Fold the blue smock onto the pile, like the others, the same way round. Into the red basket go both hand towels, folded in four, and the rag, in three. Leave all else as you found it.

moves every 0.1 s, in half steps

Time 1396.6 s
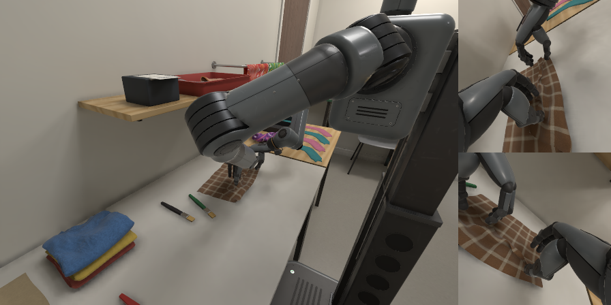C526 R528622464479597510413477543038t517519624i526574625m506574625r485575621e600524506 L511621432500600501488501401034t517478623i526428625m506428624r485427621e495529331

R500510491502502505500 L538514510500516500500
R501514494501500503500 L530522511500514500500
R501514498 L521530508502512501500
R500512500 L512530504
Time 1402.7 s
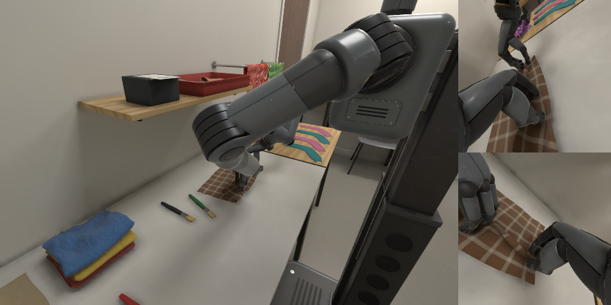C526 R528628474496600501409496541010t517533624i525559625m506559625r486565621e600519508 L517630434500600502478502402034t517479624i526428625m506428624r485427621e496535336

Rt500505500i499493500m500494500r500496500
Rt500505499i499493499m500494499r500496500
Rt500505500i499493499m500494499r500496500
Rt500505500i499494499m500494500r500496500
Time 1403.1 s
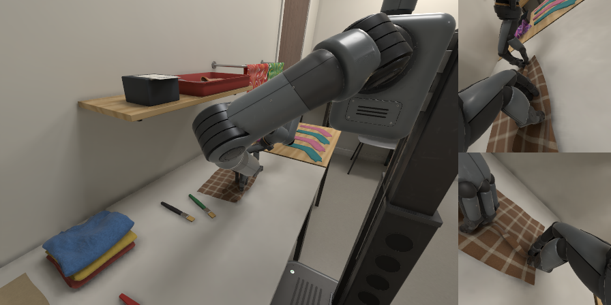C526 R528628474496600501409496541000t517536624i524553625m506552625r486560621e600519508 L517630434500600502479502402034t517479624i526428625m506428624r485427621e496535336

Rm500495500r500496500
Rt500504499i500496499m500498499r501494500
Rt501513496i499491497m500496498r501490500
Rt502521492i499487495m500494496r501491500
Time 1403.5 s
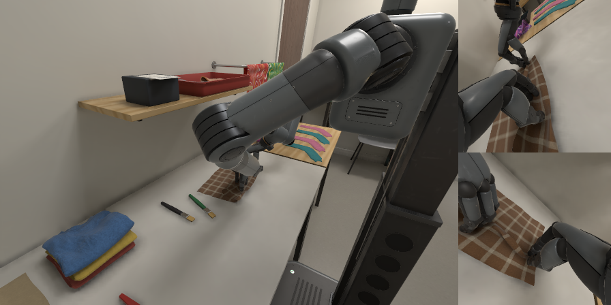C526 R528628474496600501409496541000t517536625i524552625m506551626r487551621e600519508 L517630434500600502479502402034t517479624i526428625m506428624r485427621e496535336

Rt503525491i499485494m500492496
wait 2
Rt504524491 Lt501500500
R497500501
R496496503499500497500
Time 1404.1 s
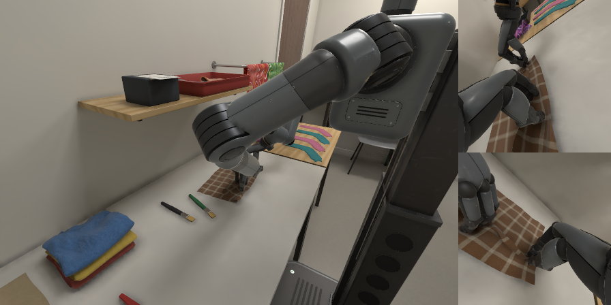C526 R528628474496600501409496541000t515537624i524550625m506550625r487547621e600519508 L517630434500600502479502402034t517479624i526428625m506428624r485427621e496535336

R496494504498500495500
R493492505497502492500
R489490508496502489500
R487492509495502488500e476474499
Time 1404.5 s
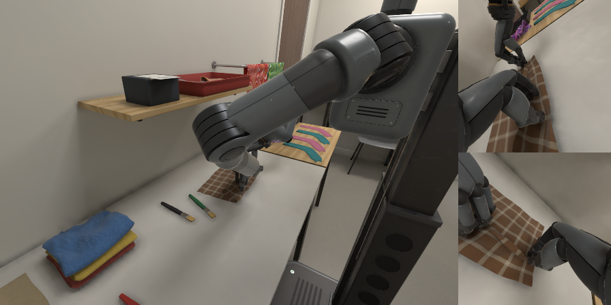C526 R526627475502600499409502542000t515537624i524550625m506550625r487547621e598516508 L517630434500600502478502402034t517479624i526428625m506428624r485427621e496535336

R486496511495502488500
R483498512495502488500 Lt500499500
R484502510495502488500
R484504510496502489500
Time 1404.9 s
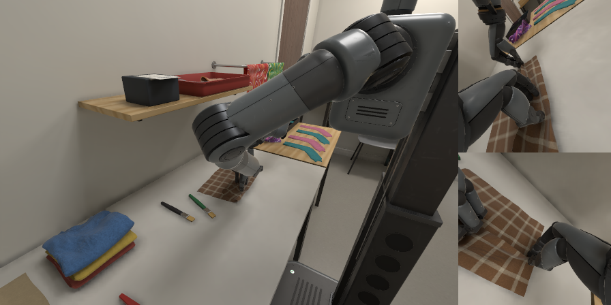C526 R523626477510599494411512543000t515537624i524550625m506550625r487547621e592512507 L517630434500600502478502402034t517479624i526428625m506428624r485427621e496535336

R486504511497502492500
R488502507498500495500
R493502505497500496500
hold
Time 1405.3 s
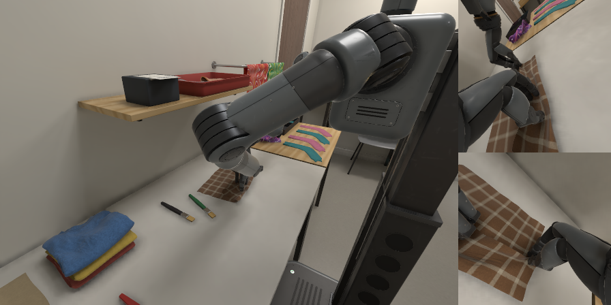C526 R521627478515599492411517543000t515537624i524550625m506550625r487547621e589511506 L517630434500600502479502402034t517479624i526428625m506428624r485427621e496535336

hold
R499500502
R494500504502500501500t503519493i499490496m500497498r500503501
R490502506503500504500t502504497i500504500m500508500r499508500
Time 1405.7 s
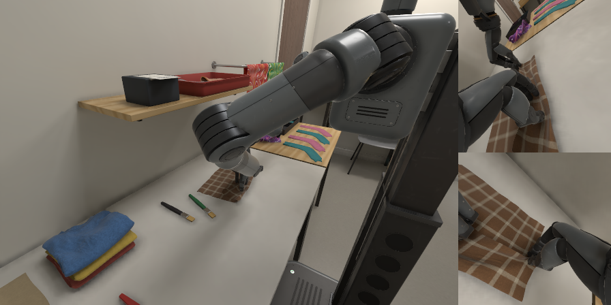C526 R521627479515599492411517543000t515537624i524550625m506550625r487548621e589511506 L517630434500600502479502402034t517478624i526428625m506428624r485427621e496535336

R488502507504500506500t502488499i502518500m500516500r498520502
R486502506505500509500t502483499m500519500r498521500
R487500505505498509500t501482500i502519499m500516500 Lt501500500
R487500503505498509500t500491500i501510500r499508499
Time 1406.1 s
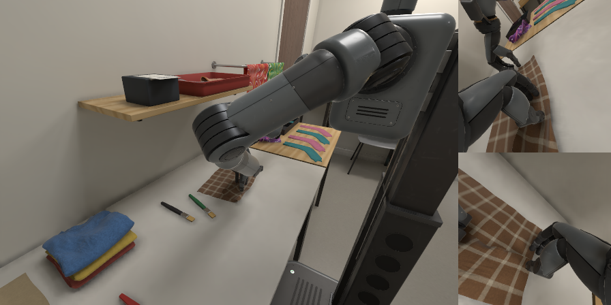C526 R518627480509599495410511543028t517524623i525568625m506569625r485569622e590513506 L517630434500600502479502402034t517479624i526428625m506428624r485427621e496535336

R490500502505498509500
R494500499505498509500i500501500m500501500
R496496496505498509500
R495492493503498508500
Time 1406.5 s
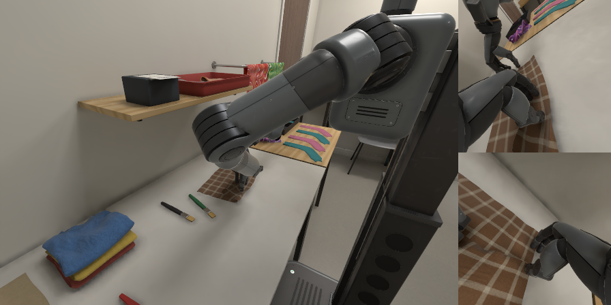C526 R516627480503600499409503542036t517521623i526573625m506573625r485572621e592516506 L517630434500600502478502402034t517479623i526428625m506428624r485427621e496535336

R495490493503498508500 Li500501500
R496492494502498505500
hold
hold
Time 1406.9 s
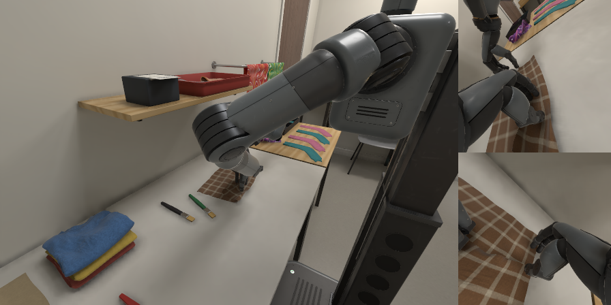C526 R515625479499600500409499541036t517521623i526573624m506573625r485572621e593517507 L517630434500600502478502402034t517479623i526429625m506428624r485427621e496535336

hold
L498494499
R501500498 L496484498500498500500
R501498498 L496470500500496500500i500499500
R501498498 L494464499500492500500t499500500
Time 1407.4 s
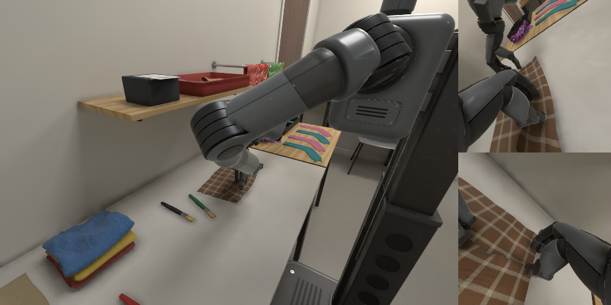C526 R515625479499600500409499541036t517521623i526573624m506573625r485572621e593517507 L516627434500600502480502402034t518479623i526429625m506428624r485427621e496533335

R501498498500498500500 L488470496500484500500
L486480493498476499500
L480488490498470499500
R501500498 L477490489500470500500
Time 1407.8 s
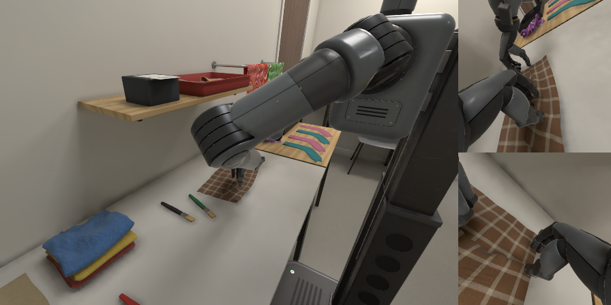C526 R515625479499600500408499540036t517521623i526573624m506573625r485572621e593516507 L513622433501600501496501400034t517479623i526428625m506428624r485427621e498535329

Re494494499 L473492487499470502500
R501498498 L473492487499470502500
R501498498500498500500 L471494486500470500500
R501498498 L470496488500470500500
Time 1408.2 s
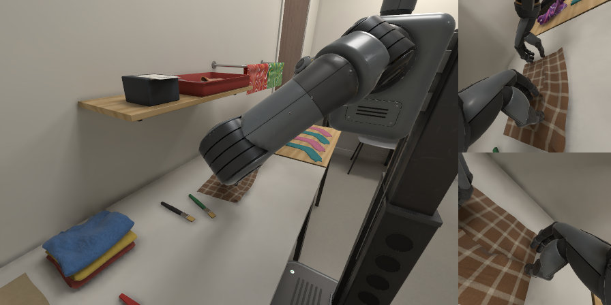C526 R515625478499600500408499540036t517521623i526573624m506573625r485572621e592515507 L507620430500600501519501402034t517479623i526428625m506428624r485427621e502538323

L472496489499470502500
L474496489499470502500
R501500498 L478498491500470500500
L480500495500470500500e512516499
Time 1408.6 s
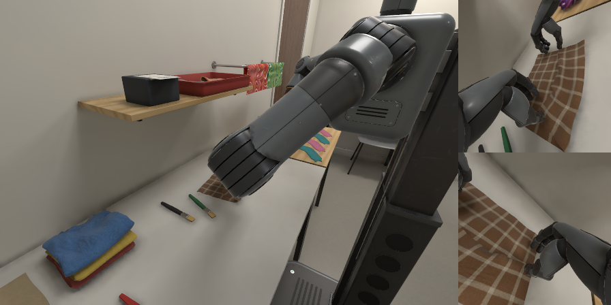C526 R515625478499600500408500540036t517521623i526573624m506573625r485572621e592515507 L502620427500600500540500409034t517479623i526428625m506428624r485427621e506542320

R500498496500498500500 L484502497500470500500
L485500499500470500500
L487504498499470502500
R501500498 L487504500499470502500
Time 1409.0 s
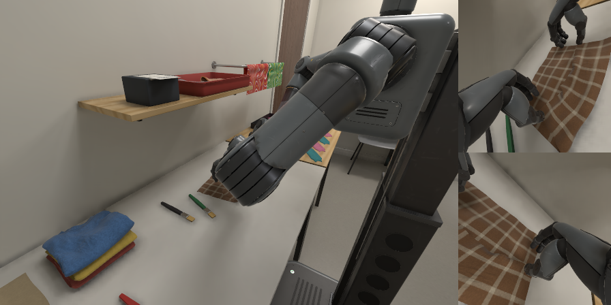C526 R515624478499600500408500539036t517521623i526573624m506573625r485572621e592515507 L498620427500600500560500420034t517479623i526428625m506428624r485427621e509546320

L487506498500470500500
R501500498 L487506500500470500500
R501500498500498500500 L488508501499470502500
R501498498 L492508503501472503500
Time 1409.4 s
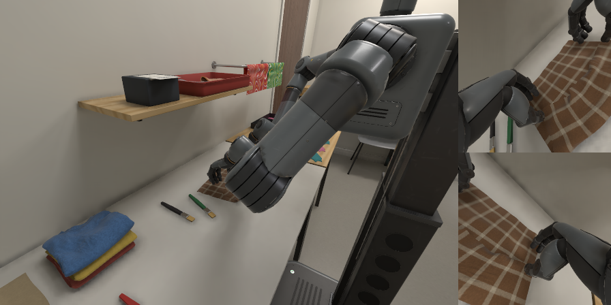C526 R515624477499600500408500538036t517521623i526573624m506573625r485572621e592515507 L495621427500600500577500436034t517479623i526428625m506428624r485427621e513552323

R501498498 L495508502499476502500
L495506502500482500500e505508513
R501500498 L496502503
hold
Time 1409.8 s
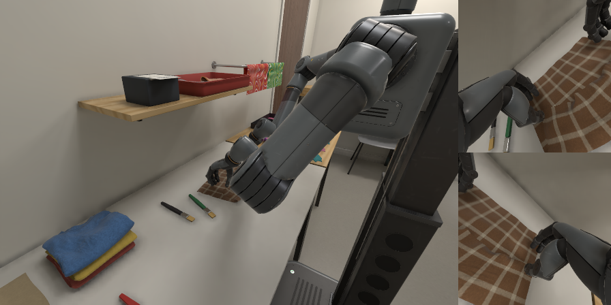C526 R516624477499600500407500538036t517521623i526573624m506573625r485572621e592515507 L494623428499600501584501446034t517479623i526428625m506428624r485427621e514554325

hold
hold
R501502498 L504502497502496505500
R503504495500502500500 L507504495505494509500
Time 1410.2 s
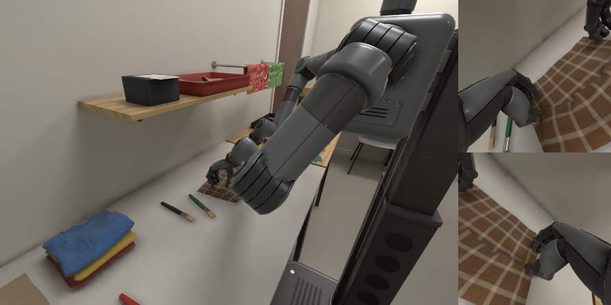C526 R516625477499600500408500538036t517521623i526573624m506573625r485572621e592515507 L494623427497600501585503448034t517479623i526428625m506428624r485427621e515555325

R504508493501504503500 L510510494507492512500
R504510491501504503500 L509514495509490513500
R503514495500504500500 L506518496506494510500
R501516498 L501520498
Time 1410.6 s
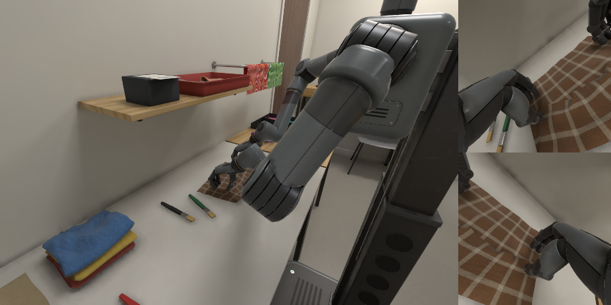C526 R516627475499600500409499541036t517521623i526573624m506573625r485572621e592518506 L496626426489599506587512452034t517479623i526428625m506428624r485427621e519558324

R500514500 L497516501
R500510500 L497512501
L500506500
hold
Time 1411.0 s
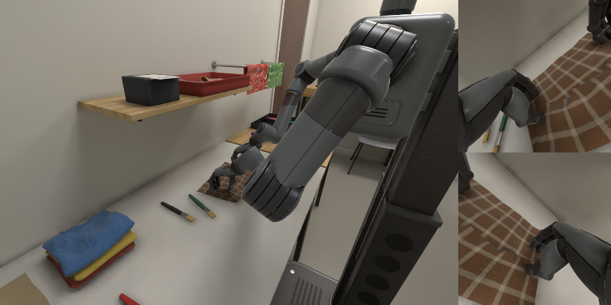C526 R516629475499600500409499541036t517521623i526573624m506573625r485572621e592520505 L495628427489599506587512452034t517479623i526428625m506428624r485427621e520558325

hold
hold
hold
R500504500
R500506500
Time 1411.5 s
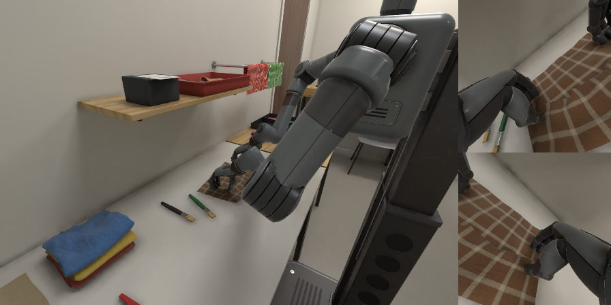C526 R516629475499600500409499541036t517521623i526573624m506573625r485572621e592520505 L495628427489599506587512452034t517479623i526428625m506428624r485427621e520558325

R500508500
R500508500
R501508498
R501508498
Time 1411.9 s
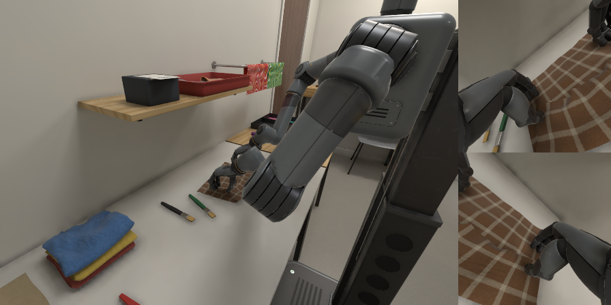C526 R516630475499600500409499541035t517521623i526573624m506573625r485572621e592521505 L496628426489599506587512452034t517479623i526428625m506428624r485427621e520558325

hold
hold
Rt501500501
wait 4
L499502502
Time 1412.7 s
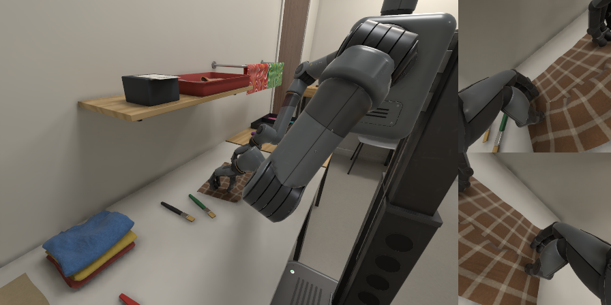C526 R516630475499600500409499541035t516521624i526573624m506573624r485572621e592521505 L496628426489599506587513452034t517479623i526428625m506428624r485427621e520558325

L497504501
hold
L500504500
R502506501t502500500
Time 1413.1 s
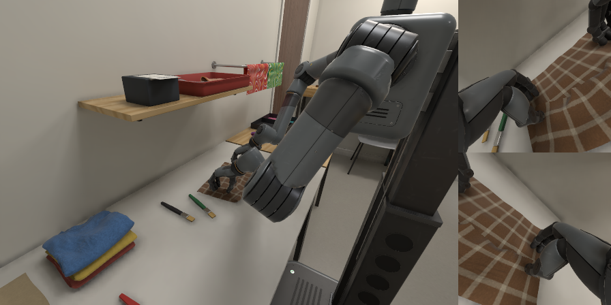C526 R516630475499600500409499541035t516521624i526573624m506573624r485572621e592521505 L495629426489599506587513452034t517479623i526428625m506428624r485427621e520559325

L499504502
hold
L499502502
R501508498 L500502500
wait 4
L498502499
hold
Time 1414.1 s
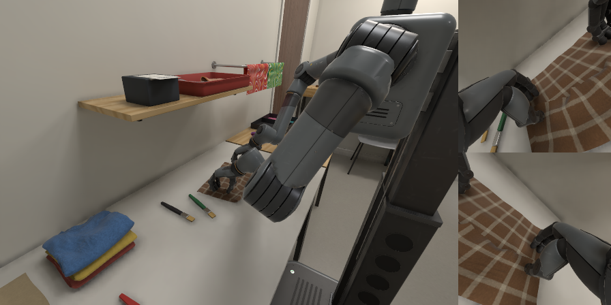C526 R516630475499600500409499541035t517521623i526573624m506573624r485572621e592521505 L495630426489599506587512452034t517478623i526428625m506428624r485427621e520559325

L497504501
Lt501500500
L500502500
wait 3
L497502501t500501501
L494502499
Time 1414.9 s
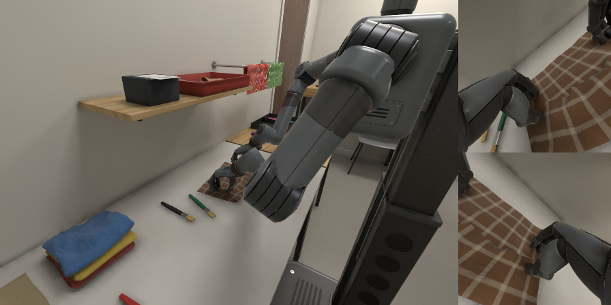C526 R516630475499600500409499541035t517521623i526573624m506573624r485572621e592521505 L495630426489599506587512452034t517478623i526428625m506428624r485427621e520559325

L491502496
L490504493
L487502491
L486502488
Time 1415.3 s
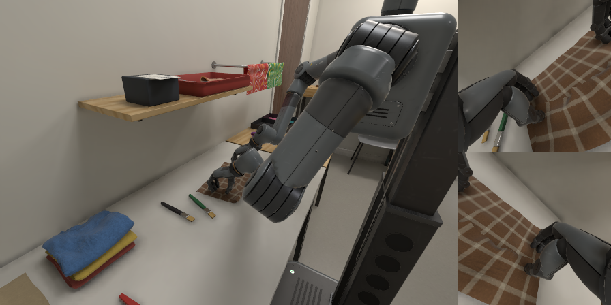C526 R516630475499600500409499541035t517521623i526573624m506573624r485572621e592521505 L494629425489599506587512452034t517479624i526428625m506428624r485427621e520558324

L487502491
L488502492t499500499
Rt501500501 L488502492
L487502491
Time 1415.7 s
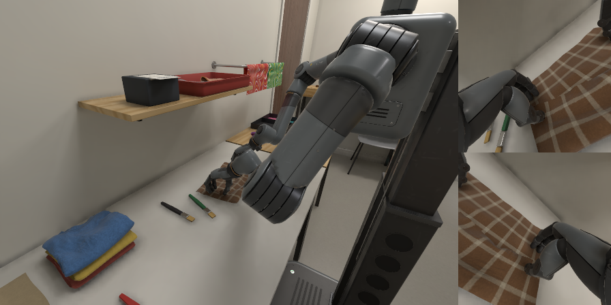C526 R516630475499600500409499541035t517521624i526573624m506573624r485572621e592521505 L491630423489599506587512452034t517479624i526428625m506428624r485427621e519557323

L488502492
L492502494
L495502497
hold
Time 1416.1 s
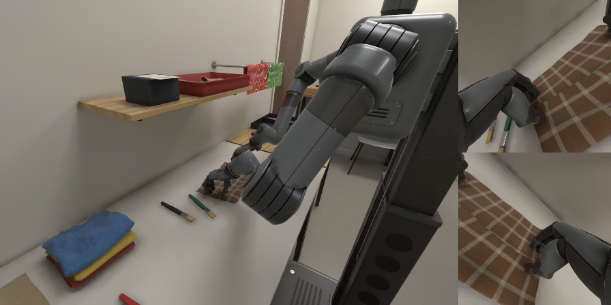C526 R516630475499600500409499541035t517521624i526573624m506573625r485572621e592521505 L490630422489599506587512452034t517478623i526428625m506428624r485427621e519557321

Lt499501500
hold
Rt502500500
L497504501499500497500
Rt502500499 L497506501496500494500
L497510501495500491500
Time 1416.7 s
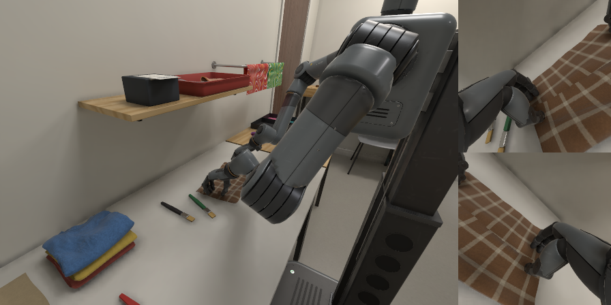C526 R516630475499600500409499541035t517521624i526573624m506573625r485572621e592521505 L490630422491599505587510452034t517479623i526428625m506428624r485427621e519556322

R500508500t501499500 L497510501494500490500t498500501
L496510500494500490500
R500508500 L496510500494500490500
R500510500
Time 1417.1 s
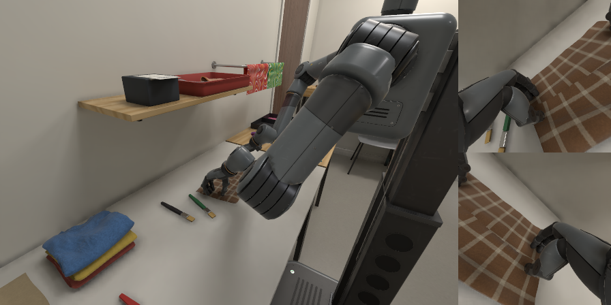C526 R516630475499600500409499541035t517521623i526573624m506573624r485572621e592521505 L489630422499600501588501452034t517478624i526428625m506428624r485427621e517556324

Rt500499500 L498508499497500496500
Lt499501500
R500508500 L498508499
Rt500499501 L498510499
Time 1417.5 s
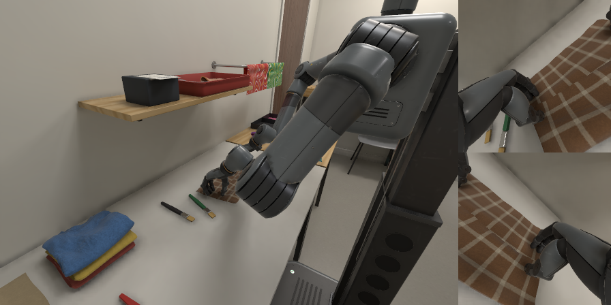C526 R516630475499600500409499541035t517521623i526573624m506573624r485572621e592521505 L489630422500600500588499452034t516478624i526428625m506428624r485427621e516555324

R500510500500500500500
L499510497
hold
Lt500501500
R502510501
hold
Lm500500501
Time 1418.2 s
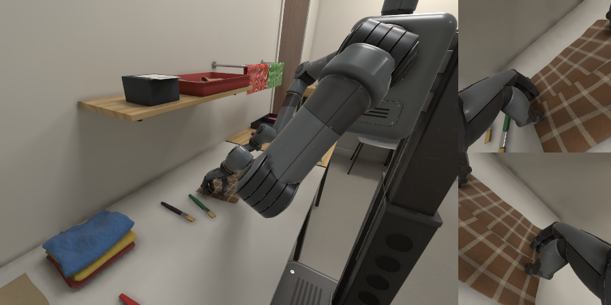C526 R516630475499600500409500541035t517521624i526573624m506573624r485572621e592521505 L489630422500600500588500452034t517479624i526428624m506428624r485427621e517555324

R502510501499502497500
Rt501499500
R500508500
hold
R502510501
Lm500499501
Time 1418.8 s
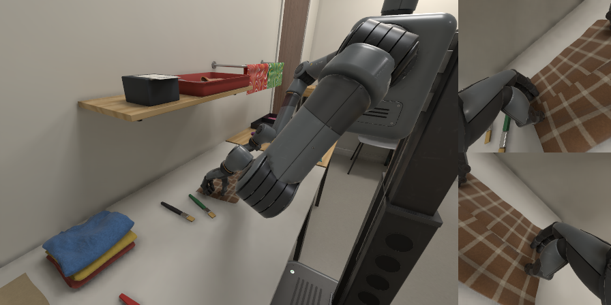C526 R516630475500600499409501541035t517521623i526572624m506572624r485572621e591521505 L489630422500600500588500452034t517479624i526428625m506429625r485427621e517555324

Li500500501
L499512497m500498500
hold
Ri500500501 Li500499500
L499512497500500500500
Rm500501501
L501510498i500499500
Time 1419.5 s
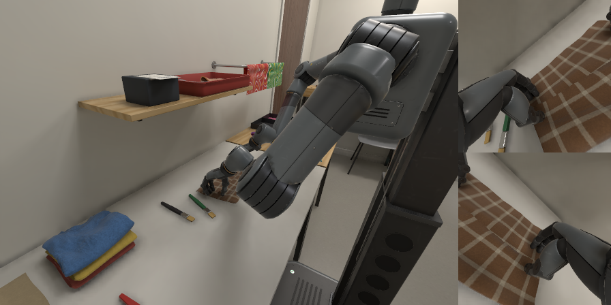C526 R516630475500600499409500541035t517521623i526572625m506573624r485572621e591521505 L489630422500600501588501452035t517479624i526428625m506427625r485427621e517556324

Rt500499501 L499510497499500502500
hold
Ri500501500 Lm500501500
hold
Rt500498500
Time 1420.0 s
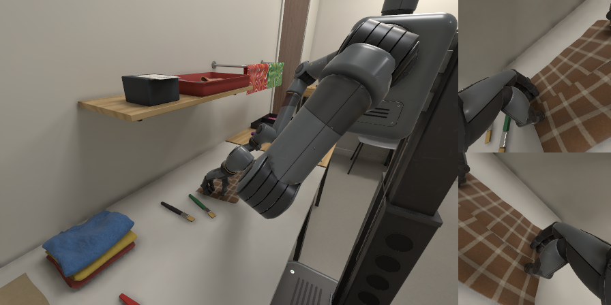C526 R516630475500600499409500541035t517521624i526572625m506572625r485572621e591521505 L489630422499600500588501452034t517479624i526428625m506428625r485427621e517556324

hold
Lt500500499
Ri500501499 Lt500500499
Rt500505500i499494500m500495500r500494500 Lt500496500i499506500m500505500r500505500
Ri500495500 Lt500497501
Rt500506500m500495500r501494500 L501512498t500497501i499506500m500505500r500505500
R499510502t500506500i499494500m500495500r501494500 Lt500496500i499507500m500505500r500505500
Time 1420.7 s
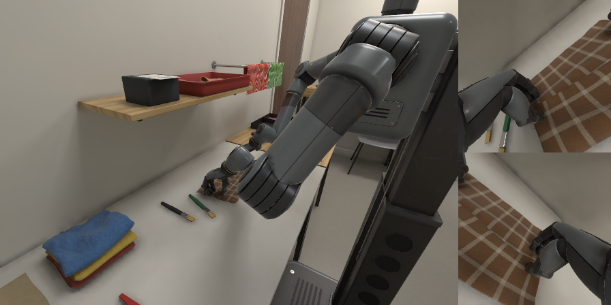C526 R516630475500600499409501541028t517523624i525568625m506568625r486567621e591521505 L489630422499600501588501452028t517477624i525433625m506433625r486432621e517556324

Rt500506500m500495500r501494500 L498512499t500496500i499506500m500505500r500505500
Rt500506500i499494500m500495500r501494500 Lt500496500i499507500m500505500r500505500
Rt500507500i499494500m500495500r501494500 L498510499t500495500i499507499m500505500r500505500
R501508503t501508499i499494500m500495500r501494500 Lt500495500i499507499m500505500r500505500
